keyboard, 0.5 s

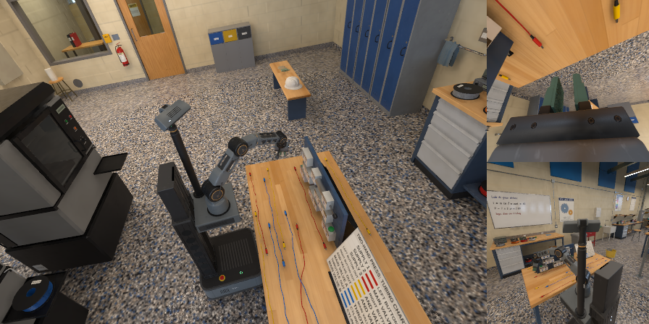R 118 1148 1388, 9 95 31, -97 0 26, 20. Base. Camera 1327, -10 65 75, 99 15 0

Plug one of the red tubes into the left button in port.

> a1 w1 B 1 0 -1.2
